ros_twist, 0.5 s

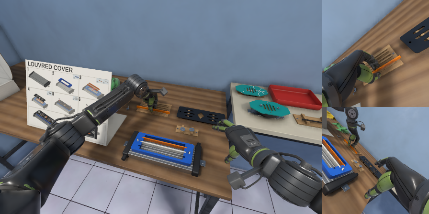R 460 -87 107, 44 22 -87, 77 41 49, 96, tips 15 -10 124, 24 103 125, 6 104 125, -10 40 66, -21 39 60. L 652 229 29, -1 -3 -100, -100 0 1, 14, tips 15 -32 124, 24 -62 125, 6 -61 125, -10 -40 66, -22 -39 60. Base. Camera 104 24 527, 73 22 -64, 28 -96 0

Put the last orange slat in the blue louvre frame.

right_twist: {linear: {x: 0.000, y: 0.000, z: 0.000}, angular: {x: 0.00, y: 0.00, z: 0.00}}
right_gripper: {position: 0.096}
right_thumb: {thumb_x: 0.000, thumb_y: 0.000, thumb_z: 0.000}
right_index: {index_x: 0.000, index_y: 0.000, index_z: 0.000}
right_middle: {middle_x: 0.000, middle_y: 0.000, middle_z: 0.000}
right_ring: {ring_x: 0.000, ring_y: 0.000, ring_z: 0.000}
right_little: {little_x: 0.000, little_y: 0.000, little_z: 0.000}
left_twist: {linear: {x: 0.000, y: 0.000, z: 0.000}, angular: {x: 0.00, y: 0.00, z: 0.00}}
left_gripper: {position: 0.001}
left_thumb: {thumb_x: 0.000, thumb_y: -0.013, thumb_z: 0.000}
left_index: {index_x: 0.000, index_y: 0.018, index_z: 0.001}
left_middle: {middle_x: 0.000, middle_y: 0.016, middle_z: 0.000}
left_ring: {ring_x: 0.000, ring_y: 0.000, ring_z: 0.000}
left_little: {little_x: 0.000, little_y: 0.000, little_z: 0.000}
cmd_vel: {linear: {x: 0.000, y: 0.000}, angular: {z: 0.000}}
